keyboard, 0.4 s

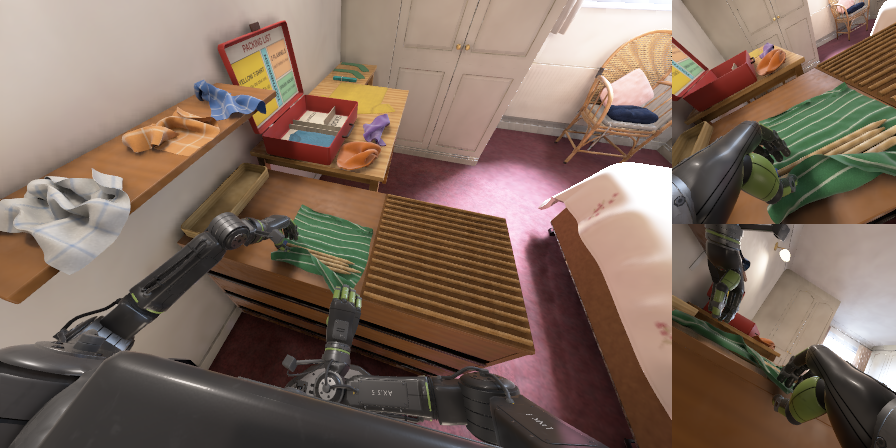R 10 621 253, 7 59 80, 18 -80 57, 17, tips 15 32 124, 21 63 125, 4 65 125, -13 64 122, -27 63 109. L -138 561 396, 24 97 0, -31 8 -95, 27, tips 15 -26 124, 21 -68 125, 4 -68 125, -13 -69 121, -28 -70 109. Base. Head 12 50. Camera 1309, 0 77 64, 100 0 0

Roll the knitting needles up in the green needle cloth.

R> a1 r3 s2 i1 l1 x8 index 0 -3 1 middle 0 -1 1 ring 1 -2 0 little 0 -3 0 L> x1
